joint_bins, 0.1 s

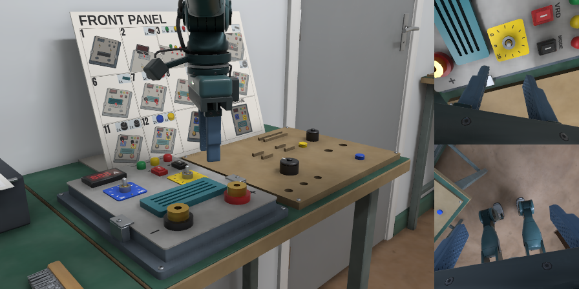R joints 113 26 -91 99 -68 95 -105, 412 -63 270, 0 0 -100, 0 -100 0, 110. L joints 44 106 -64 114 93 -68 -75, 287 503 65, 0 0 -100, 100 8 0, 46. Torso joints 367. Base. Camera -338 581 269, 94 -14 -30, -15 -99 -1

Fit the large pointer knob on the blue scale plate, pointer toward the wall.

128 128 128 128 128 128 128 255 127 121 133 137 122 122 146 108 128 128 128 128
